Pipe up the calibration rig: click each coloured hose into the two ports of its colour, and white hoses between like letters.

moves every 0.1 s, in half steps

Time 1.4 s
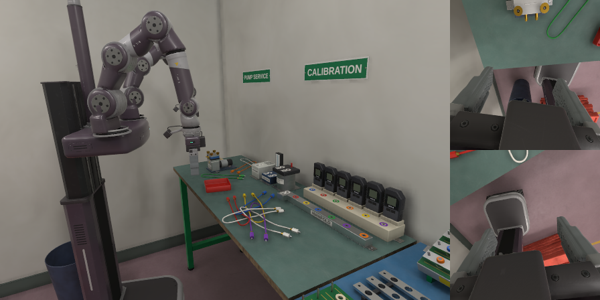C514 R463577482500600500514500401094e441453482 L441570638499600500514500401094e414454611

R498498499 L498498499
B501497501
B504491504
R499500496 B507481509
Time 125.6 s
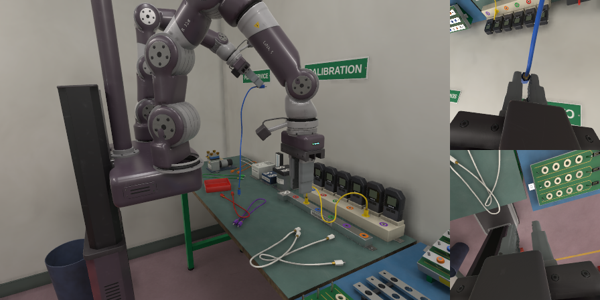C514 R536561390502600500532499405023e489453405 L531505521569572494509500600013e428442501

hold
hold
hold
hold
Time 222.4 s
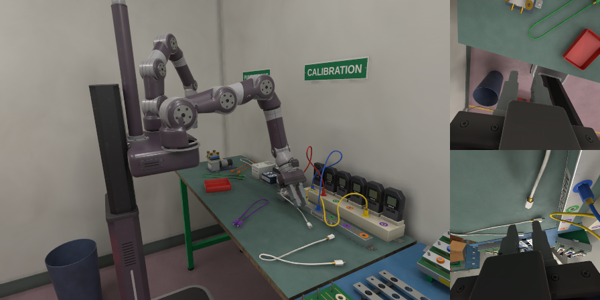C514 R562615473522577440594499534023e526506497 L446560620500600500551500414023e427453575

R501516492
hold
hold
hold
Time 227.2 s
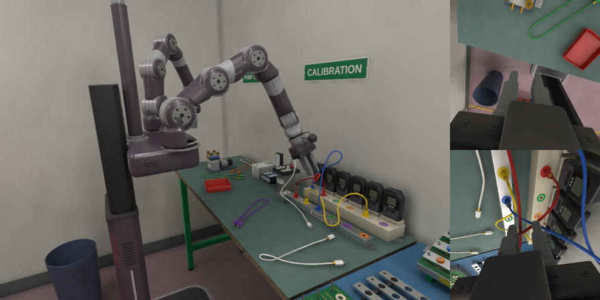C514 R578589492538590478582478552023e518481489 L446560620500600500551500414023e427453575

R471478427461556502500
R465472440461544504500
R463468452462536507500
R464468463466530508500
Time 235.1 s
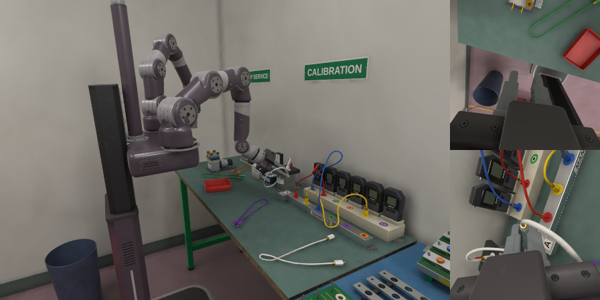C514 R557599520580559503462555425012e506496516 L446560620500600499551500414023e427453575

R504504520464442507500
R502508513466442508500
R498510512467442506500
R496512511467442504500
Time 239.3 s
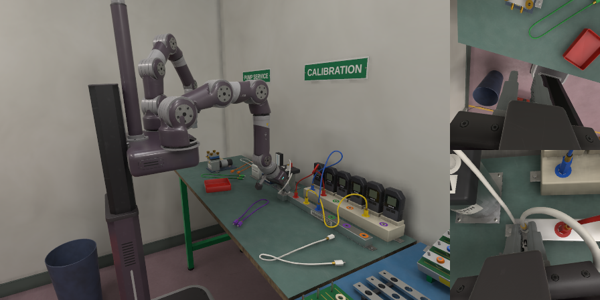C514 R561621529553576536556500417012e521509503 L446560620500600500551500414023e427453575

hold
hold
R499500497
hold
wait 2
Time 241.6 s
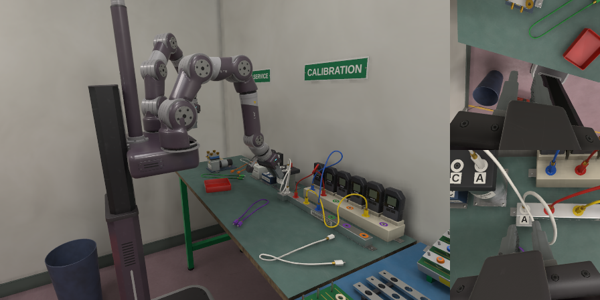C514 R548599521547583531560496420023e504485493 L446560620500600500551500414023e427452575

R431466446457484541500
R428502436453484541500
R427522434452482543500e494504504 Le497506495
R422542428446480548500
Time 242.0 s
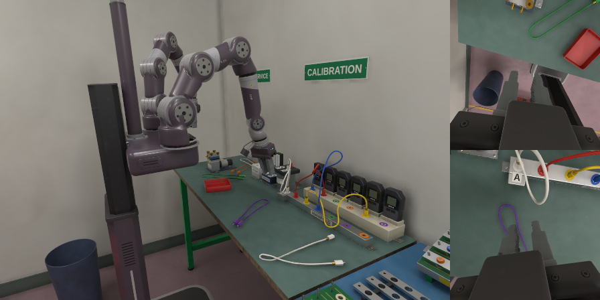C514 R538596511524597509568490427023e505474494 L446560620500600500551500414023e428452576

R398542414438476562500e536530539
R364544401428472579500
R331562394420472598500
R310574398420474609500e477636518 Le499504497
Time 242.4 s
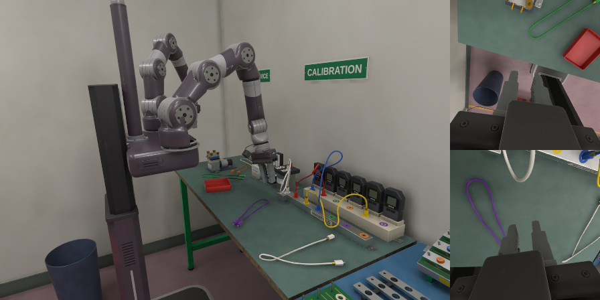C514 R533601498513597479575477438023e510478499 L446560619500600500551500414023e427452576

R321582410430478603500e452674499 Le496508492
R363570424450484582500e464656488 Le498508493
R442544453478492548500e485602474
R482534473494498530500e484570459
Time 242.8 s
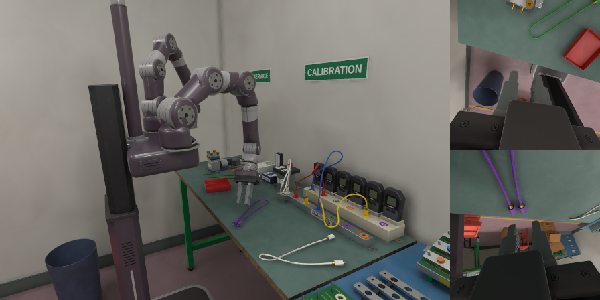C514 R506616482477579443588491453023e511502508 L446560620500600500551500414023e427453575

R497516491e472544451
Re464526448
R501498503e464522450
Re464524450
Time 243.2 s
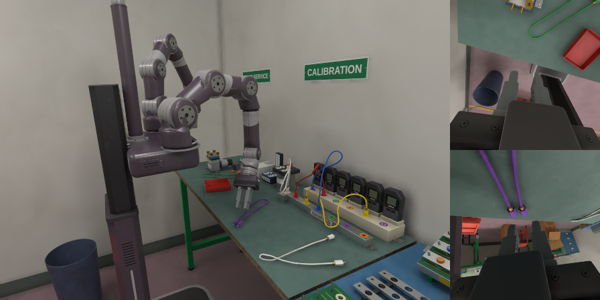C514 R506618481476578442588492453023e512505508 L446560620500600500551500414023e427453575

Re464524450
Re464524450
Re464524450
hold
Re539498523 Le500502500
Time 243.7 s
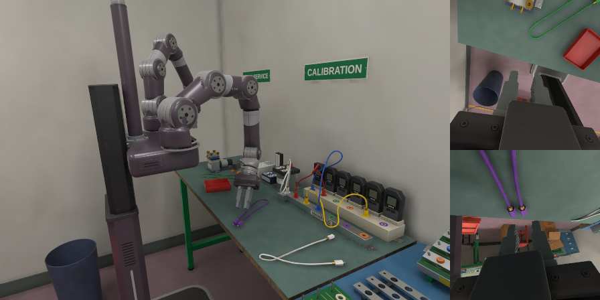C514 R506617481475578443588493453023e514503510 L446560620500600500551500414023e427452576

R496514494500500500500 Le494518485
R493524489499500497500
R499520496497500495500
R504526499496500494500
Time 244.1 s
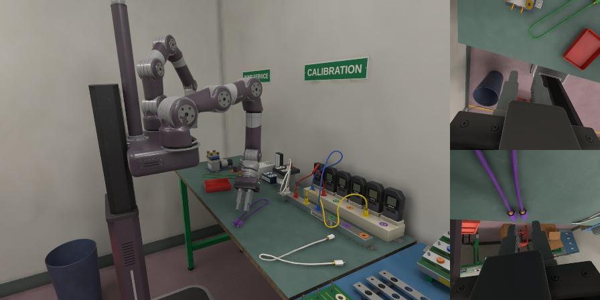C514 R506621481476578442588492453023e516507512 L446560620500600500551500414023e426454573

R508532501495500496500
R507524498
hold
hold
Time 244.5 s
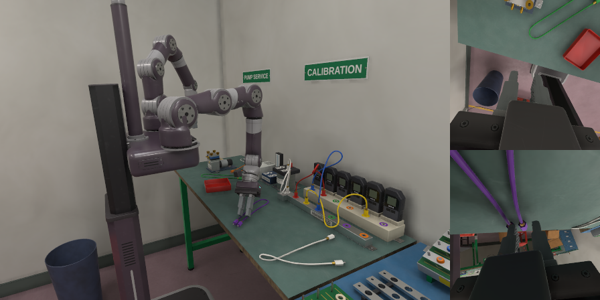C514 R507626481477576440588490453023e517513513 L446560620500600500551500414023e427454574

hold
R501506498501500498500
R503514497503502499500
R503516497503502499500
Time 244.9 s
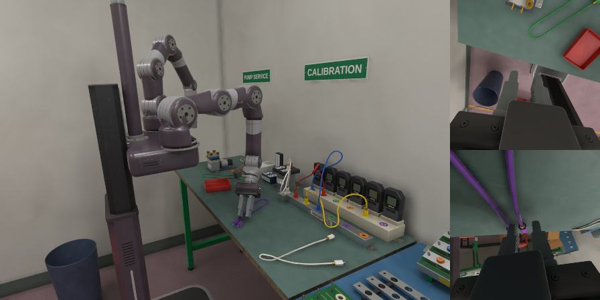C514 R508627481477577440587490452023e517514512 L446560620500600500551500414023e426454574

R501514498
R489508503
R478502503
R480500498
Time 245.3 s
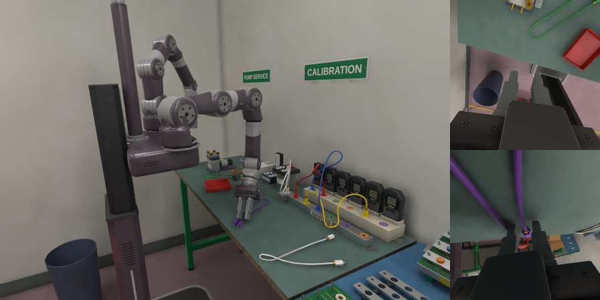C514 R506629481477577441587489452023e516516514 L446560620500600500551500414023e426454574

R489498490
R495498482
R498500474
R496500473
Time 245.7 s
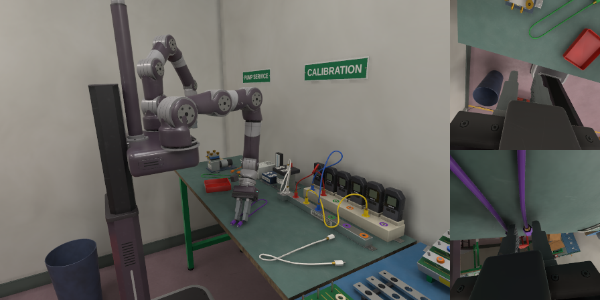C514 R504630478477577441587489452023e517516512 L446560620500600500551500414023e427454574

R492500479
hold
hold
R499500497
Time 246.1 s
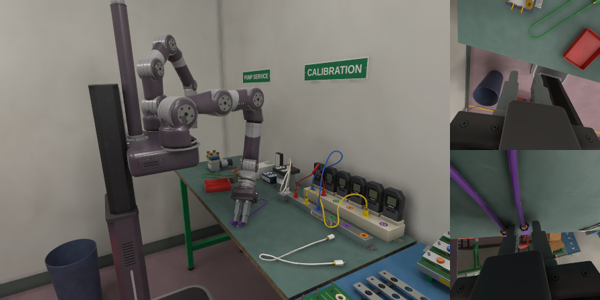C514 R503630475477577441587489452023e518516511 L446560620500600500551500414023e426454574

hold
hold
R499498496
R497498495
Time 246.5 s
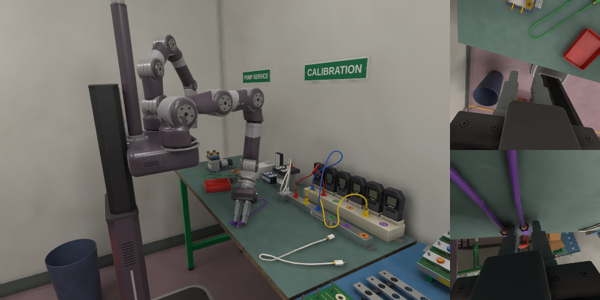C514 R503630475477577441587489452023e518516511 L446560620500600500551500414023e427454574

hold
hold
hold
R499500497500500500477
hold
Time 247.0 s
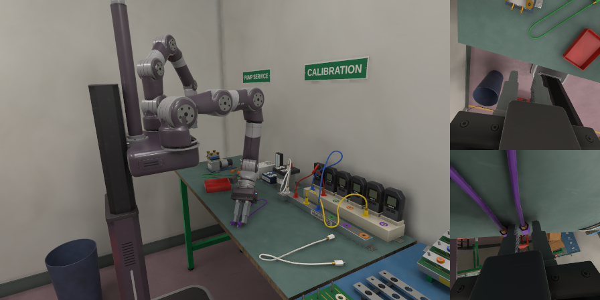C514 R503630475477577441587489452021e518516511 L446560620500600500551500414023e427454574

hold
hold
R499486496
R504456495
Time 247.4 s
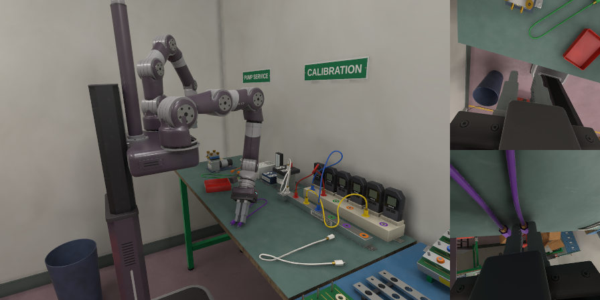C514 R503629475477577441587489452012e518515511 L446560620500600500551500414023e427454574

R519426494502500492500
R539402492504502480500
R559394488505506472500
R572394486507508466500
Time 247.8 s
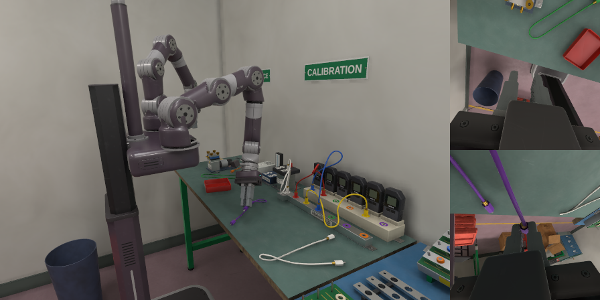C514 R511609473486582444584480450012e517493504 L446560620500600499551500414023e426454574

R580402480508508463500
R587412472511510459500
R593426459513510460500
R600436446516510459500
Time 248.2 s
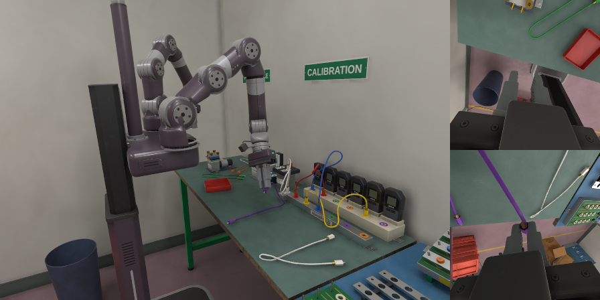C514 R530591467506587452572463442012e513473489 L446560620500600499551500414023e427454574

R600446434517512459500
R592456425517512459500
R586462417520512458500
R578466410524512457500
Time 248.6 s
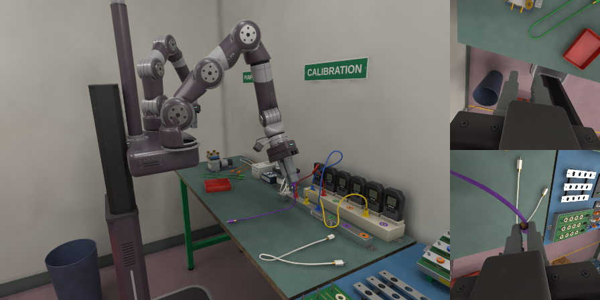C514 R550581452529588463554453430012e511464470 L446560620500600499551500414023e427454574

R563472411528514459500
R551480422530514459500
R548488436532512460500
R564500460536512459500
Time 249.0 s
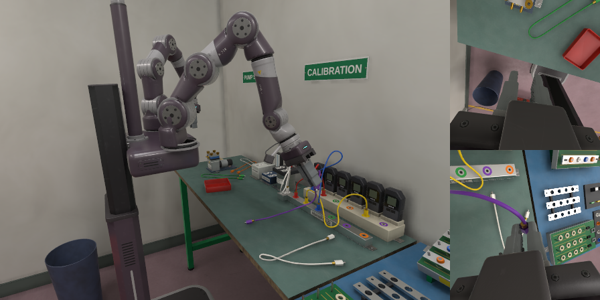C514 R562577434551583478533457416012e509464452 L446560619500600500551500414023e427454574

R585514486542514461500
R603528508540512467500
R616538525537508472500
R617544536532506479500
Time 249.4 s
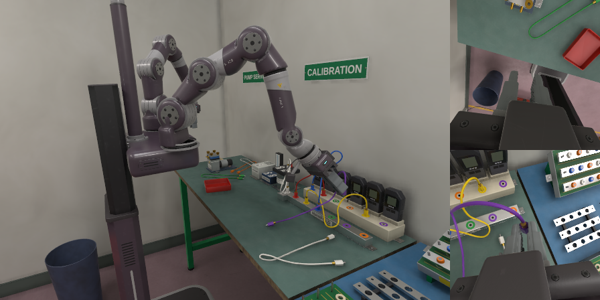C514 R583583435569572495517477404012e518477445 L446560619500600500551500414023e427454574

R610548544528506484500
R605552547523506487500
R605560547521506488500
R600568541518506491500
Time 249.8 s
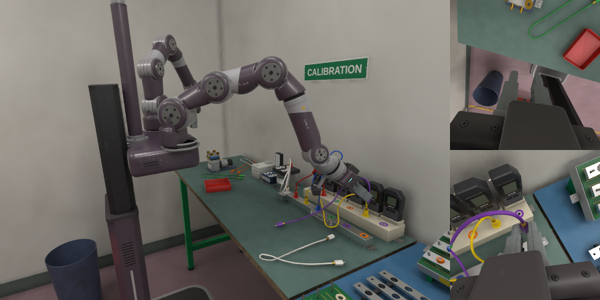C514 R607595444575566504511493401012e529497448 L446560620500600500551500414023e426454574

R589574536513506494500
R563566525508504494500
R536550512
R515526505503502499500
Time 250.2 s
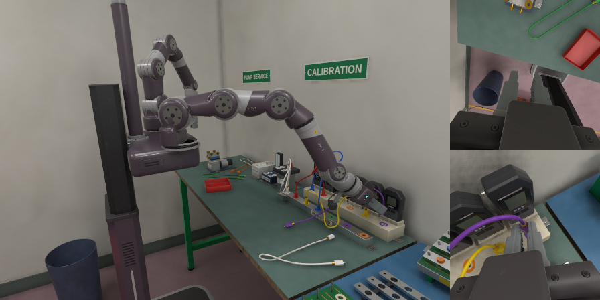C514 R622609449577563506508499400012e534518452 L446560620500600500551500414023e426454574

R503508503
hold
hold
hold
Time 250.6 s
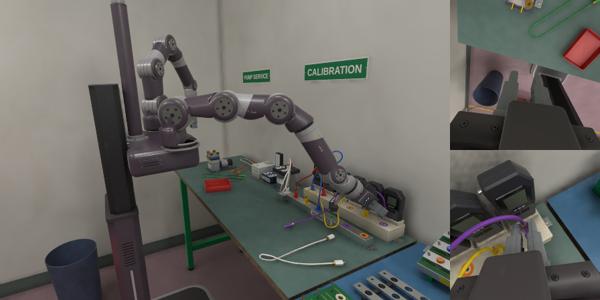C514 R622611450577563506507500400012e534520452 L446560620500600500551500414023e426454574

hold
R498506493501498504500
R498514487501498511500
R499516489
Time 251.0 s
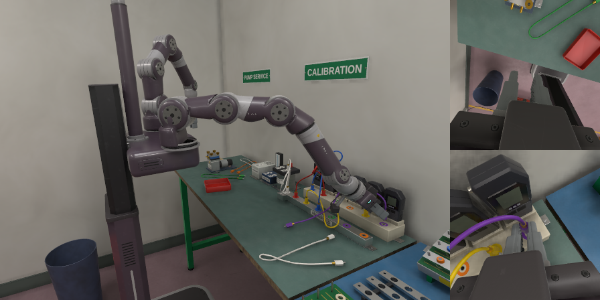C514 R623613448574567507508501400012e534522451 L446560620500600500551500414023e426454574

R499512496499502502500
R498504499
hold
hold
hold
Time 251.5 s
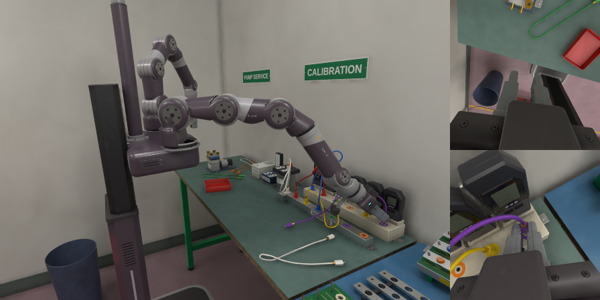C514 R623614448574567506507501400012e534524451 L446560619500600500551500414023e426454574

hold
hold
R497498501
R497496503
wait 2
R498498499
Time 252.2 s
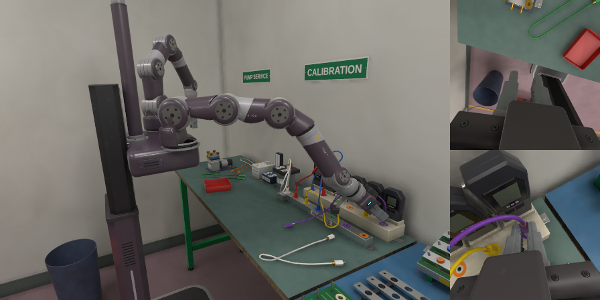C514 R623614448574567506507501400012e534523451 L446560620500600500551500414023e426454574

hold
R498500499
R496502499501500498500
R496504499
R496508499
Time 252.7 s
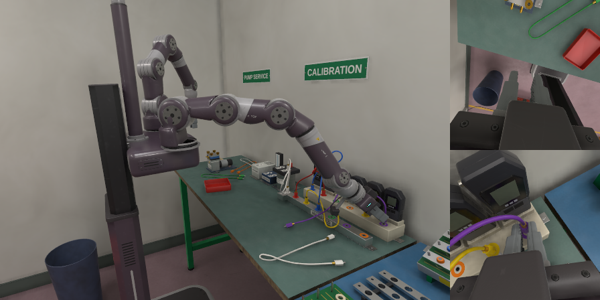C514 R622615448574566506507501400012e534524451 L446560620500600500551500414023e426454574

R496514499
R494520498499500504500
R492528499500500506500
R492536499499500508500
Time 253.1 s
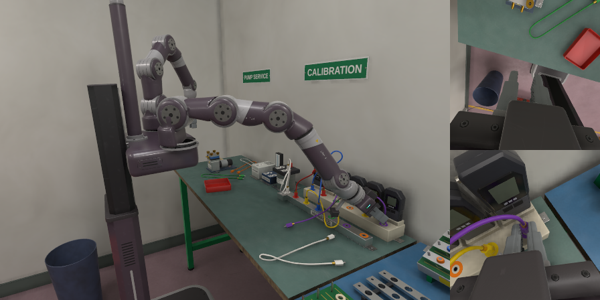C514 R622616448575566506508501400012e534527451 L445560620500600500551500414023e427454574

R492538498499500508500
R490542497501502511500
R490538499
hold
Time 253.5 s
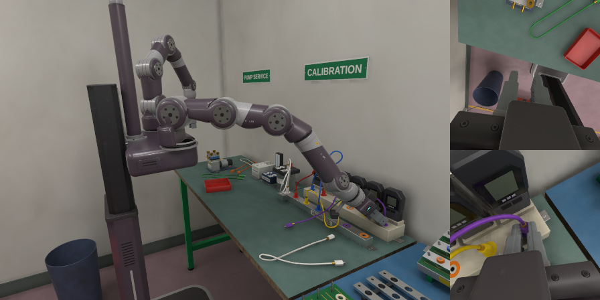C514 R622618448575566507508501400012e534529451 L445560620500600499551499414023e427454574

R492532499499500508500
R494520500500500506500
R496510499499500504500
R498498499500500500500
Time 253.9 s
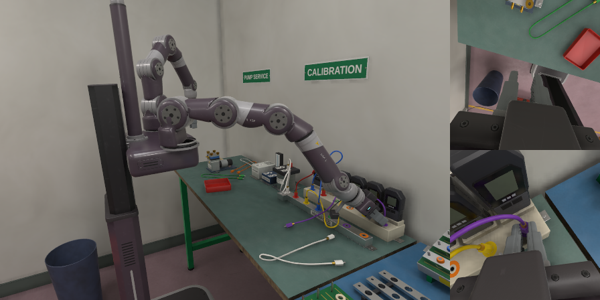C514 R622618448575566507508501400012e534528451 L446560620500600500551500414023e427454574

R500494500501502498500
hold
hold
hold
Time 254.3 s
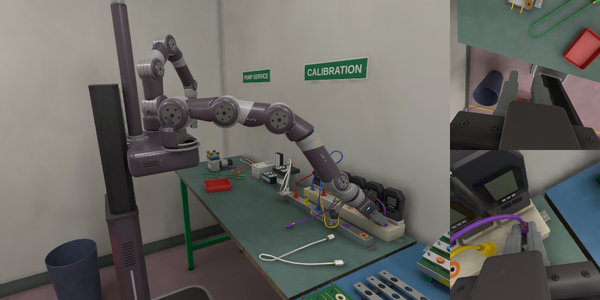C514 R622618448575566506507501400012e534527451 L446560620500600500551500414023e426454573

hold
R500492500499500497511
hold
R496498499
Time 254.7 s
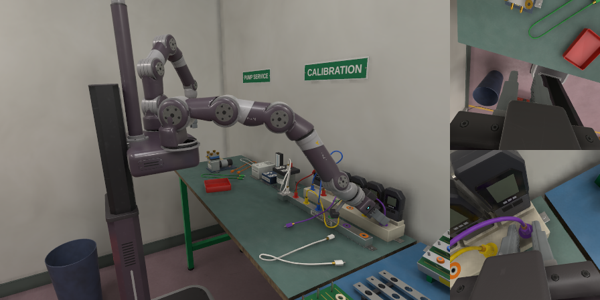C514 R623617448576565506507500400023e534527451 L446560620500600500551500414023e426454574

hold
R488490498
R470472496
R456452481500510500500
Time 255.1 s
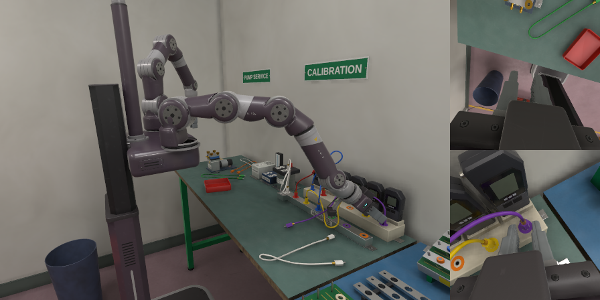C514 R619613447576565505507500400023e534522450 L446560619500600500551500414023e426454574

R449440456499526502500
R440448447499532510500
R428470457501530521500
R416490485504520533500
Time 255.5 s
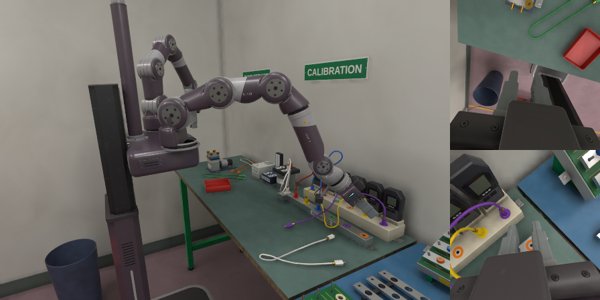C514 R605605438568573490486500401023e531504449 L446560619500600500551500414023e426454574

R408506516505506542500
R406512537506498546500
R405516545505494548500
R406516549505492548500
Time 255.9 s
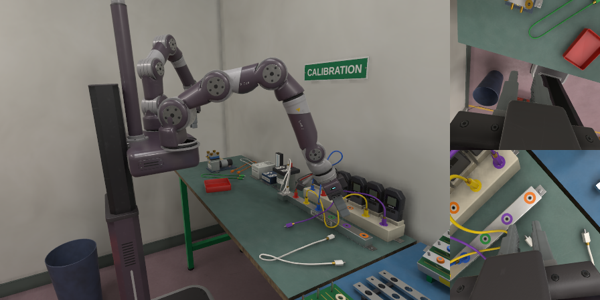C514 R585607446541591495487500401023e529495453 L446560620500600500551500414023e427454574

R410516550505490548500
R414516550505490550500
R414518550504490552500
R415514546504490552500
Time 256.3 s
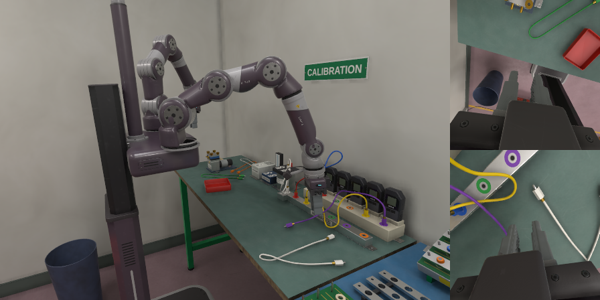C514 R567611456507600499495500400023e529493458 L446560620500600500551500414023e427454574

R421508543502492551500
R423506542502496551500
R429506542502498551500
R448516538501498540500
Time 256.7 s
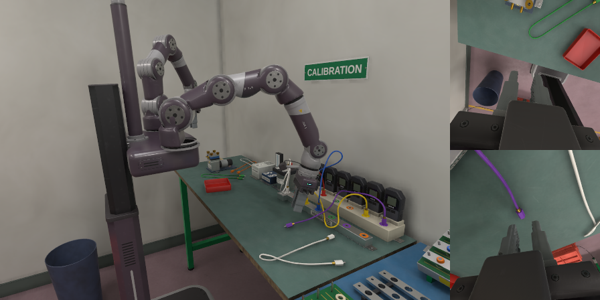C514 R552613466471596501498500400023e531499464 L446560620500600500551500414023e426454574

R475530525499498521500
R494530511499500508500
R499514504
hold
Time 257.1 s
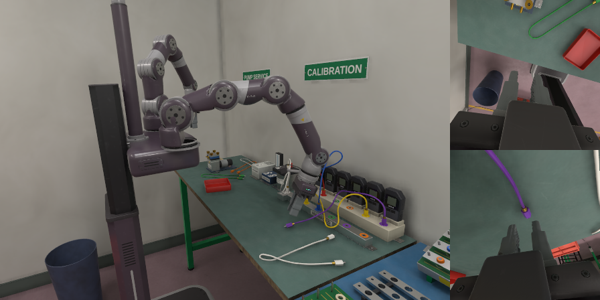C514 R551618468464593500498500400023e533507466 L446560620500600500551500414023e426454574

R498498499
hold
R499508497501498503500
R500524494500498506500
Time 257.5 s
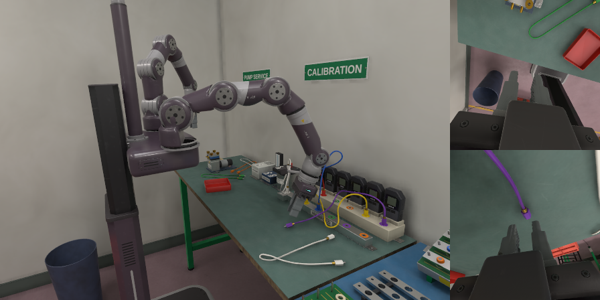C514 R551619468463593500499500400023e533508466 L446560620500600500551500414023e426454574

R498536493499498508500
R493540496
R490534499
R489524501
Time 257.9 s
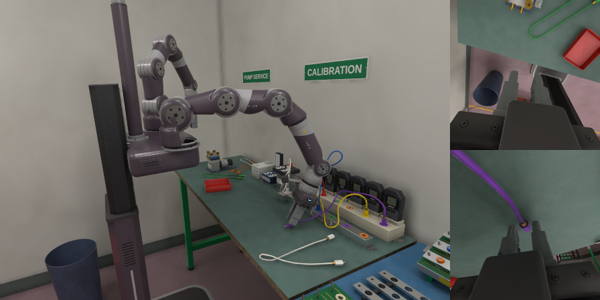C514 R550628467460592500500500400023e534517466 L446560620500600500551500414023e426454574

R494516500
R496510499
R496506499
hold
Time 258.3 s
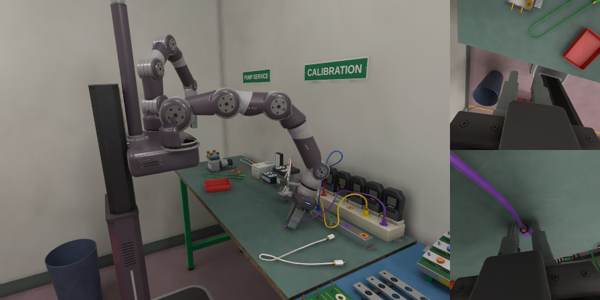C514 R549630467460592500500500400023e534519466 L446560620500600500551500414023e426454574

hold
hold
R500498500500500500477
hold
R498498499
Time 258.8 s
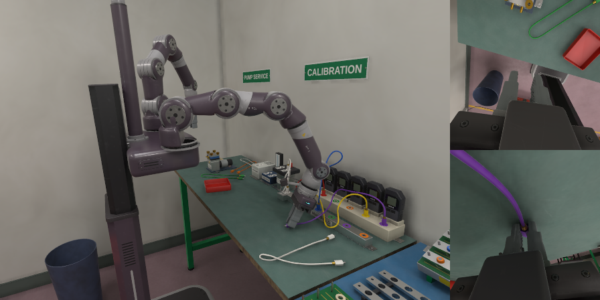C514 R549630467460592500500500400012e534519466 L446560620500600500551500414023e426454574

hold
R496482499
R497454497
R508428490501500492500
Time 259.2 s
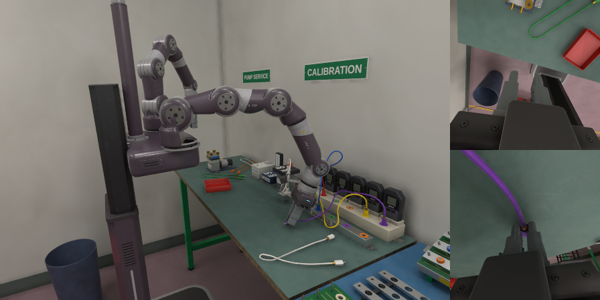C514 R549625467461592500500500400012e534514466 L446560620500600500551500414023e426454574

R525414481500498481500
R544416474499498470500
R562426472500502460500
R574432472500506454500
